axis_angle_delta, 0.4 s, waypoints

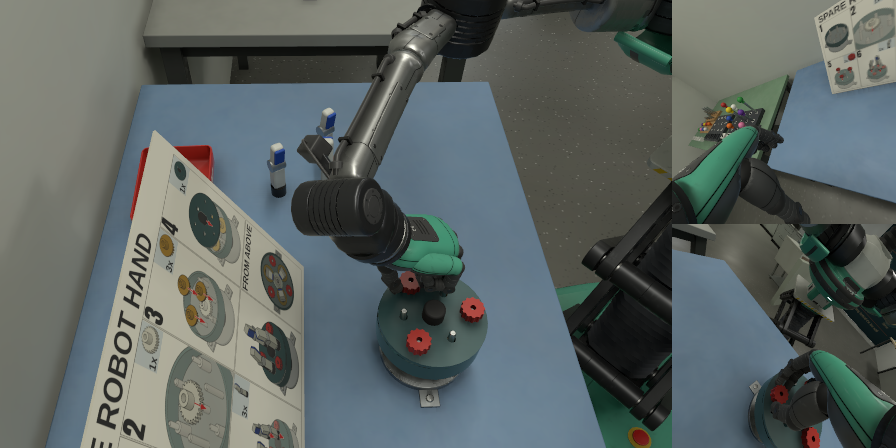R 523 -210 109, 0 0 -100, -95 30 0, 21, tips 15 29 125, 24 65 126, 7 65 126, -10 40 66, -21 39 60. L 542 178 242, 0 0 -100, -100 0 0, 96, tips 15 12 123, 21 -106 124, 4 -106 125, -12 -107 122, -28 -104 102. Base. Camera 849 8 686, -42 -46 -78, -75 66 2

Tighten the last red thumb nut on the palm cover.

right position: 0.0 -0.1 -0.1; rotation: -0.03 0.01 -1.00 7.5; gripper: 0.3; thumb: 0.2 2.5 -0.9; index: -0.3 -1.2 -0.4; middle: -0.1 -1.4 -0.6; ring: 0.0 0.0 -0.3; little: 0.0 0.0 -0.3
left position: 0.0 -0.1 0.0
base: 0.0 0.0 0.0
